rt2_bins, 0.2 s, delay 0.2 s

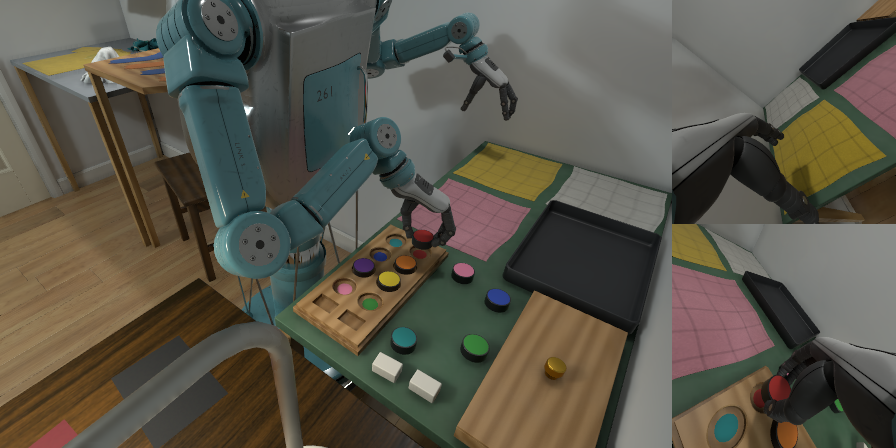R 370 -41 64, 0 0 -100, 97 25 1, 35, tips 15 21 124, 21 71 125, 4 71 125. L 332 460 144, 0 0 -100, -100 0 0, 96, tips 15 12 123, 21 -106 124, 4 -106 125. Base. Camera 554 -647 552, -43 67 -60, 84 54 -1

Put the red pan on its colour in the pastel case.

0 128 128 126 128 128 128 202 128 128 128 128 128 128 128 128 128 128 128 128 128 128 128 0 128 128 128 128 128 128 128 128 128 128 128 128
